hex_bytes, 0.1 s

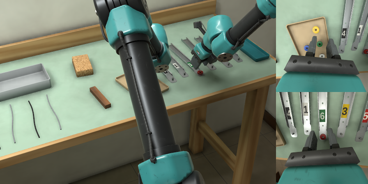R 208 840 1312, -27 89 38, 82 0 57, 34. L 12 834 1262, -12 89 44, 96 0 27, 31. Camera 887, -1 60 80, 100 2 0

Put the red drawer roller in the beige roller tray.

7DE7F4849800800800B077D97FC853800800800B17
